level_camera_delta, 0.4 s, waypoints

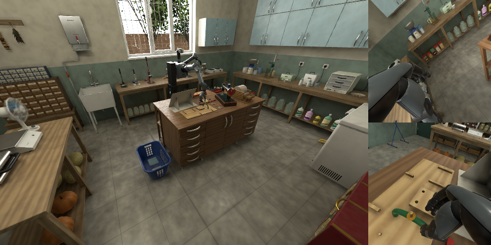R 270 792 1863, 34 92 -21, -82 18 -54, 31, tips 17 23 123, 26 71 125, 6 70 124, -13 40 66. L 302 484 3069, 0 100 0, -86 0 -50, 96, tips 17 13 122, 29 -106 123, 6 -107 125, -18 -107 121. Base. Camera 895, -1 53 85, 100 2 0

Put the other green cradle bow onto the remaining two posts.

R513530492500500502500t500500500i500500500m500500500r500500499 L500500500 B500500500
